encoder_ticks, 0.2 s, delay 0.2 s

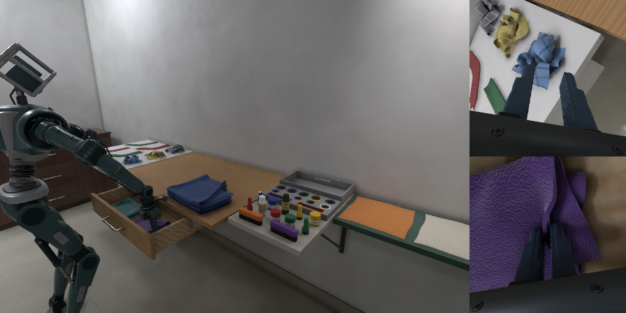R joints 50 77 -100 83 -97 32 11, 340 -516 722, 14 0 -99, 0 -100 0, 9. L joints 105 81 -129 138 16 -44 -167, 443 261 1003, 79 -19 -58, -61 -29 -74, 29. Torso joints 443. Base. Camera -189 -1526 1403, 71 64 -29, 66 -75 -1
2616,2922,910,2991,942,2416,2175,9,3237,2969,582,3615,2231,1550,153,29,443,0,0,2048

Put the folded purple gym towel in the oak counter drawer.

2616,2923,910,2997,932,2416,2186,9,3237,2969,582,3615,2231,1550,153,29,443,0,0,2048
